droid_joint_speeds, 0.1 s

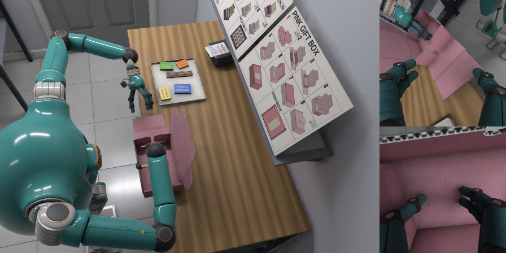R joints 85 37 -69 111 75 -92 2, 389 -23 840, 0 2 -100, 3 100 2, 60, tips 0 -39 146, 12 37 146, -12 37 147. L joints 7 84 -1 110 136 -63 -46, 365 285 918, 6 -82 -57, -61 42 -67, 102, tips 0 64 146, 12 -56 147, -12 -53 147. Torso joints 446. Base. Camera 335 -531 2120, 16 49 -86, 98 -21 7

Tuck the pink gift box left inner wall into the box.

[0.00, 0.00, 0.00, -0.01, 0.00, 0.00, -0.01, 0.55, 0.000, 0.000, 0.000, 0.000, 0.000, 0.000, 0.000, 0.000, 0.000, -0.74, -0.61, 0.63, -0.16, -0.43, -0.26, -1.61, 0.34, 0.000, -0.028, -0.001, 0.000, 0.034, 0.001, 0.000, 0.032, 0.000, 0.001, 0.000, 0.000, 0.00]
